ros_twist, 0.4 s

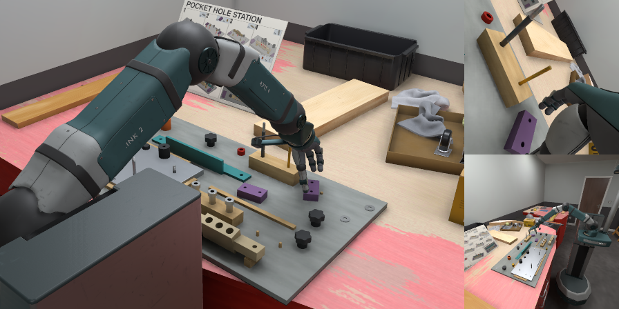R 43 -706 63, -24 -8 -97, 29 -96 0, 83, tips 15 -3 124, 24 96 126, 6 96 125. Base. Camera -520 300 779, 54 -68 -50, -78 -63 1

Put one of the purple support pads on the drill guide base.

twist: {linear: {x: -0.001, y: -0.001, z: -0.020}, angular: {x: 0.00, y: 0.00, z: 0.00}}
gripper: {position: 0.083}
thumb: {thumb_x: 0.000, thumb_y: 0.000, thumb_z: 0.000}
index: {index_x: 0.000, index_y: 0.000, index_z: 0.000}
middle: {middle_x: 0.000, middle_y: 0.000, middle_z: 0.000}
cmd_vel: {linear: {x: 0.000, y: 0.000}, angular: {z: 0.000}}
